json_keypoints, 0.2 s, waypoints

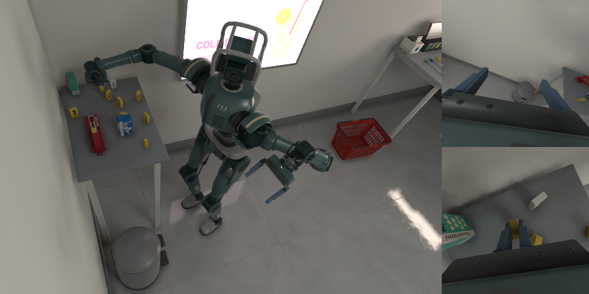R 406 -648 75, -26 -39 -88, -91 41 9, 14. L 268 464 411, 84 -6 -54, -5 -100 3, 110. Base. Camera 826 733 1298, -48 -42 -77, -79 59 17
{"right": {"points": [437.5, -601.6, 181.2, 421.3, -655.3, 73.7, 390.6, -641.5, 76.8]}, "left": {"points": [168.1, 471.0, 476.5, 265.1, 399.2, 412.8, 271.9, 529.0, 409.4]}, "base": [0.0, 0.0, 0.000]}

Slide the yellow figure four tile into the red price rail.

{"right": {"points": [469.3, -551.5, 191.4, 451.3, -604.0, 84.5, 432.7, -596.8, 86.0]}, "left": {"points": [168.4, 471.1, 476.4, 265.4, 399.3, 412.7, 272.2, 529.1, 409.3]}, "base": [0.1, -0.2, 0.000]}
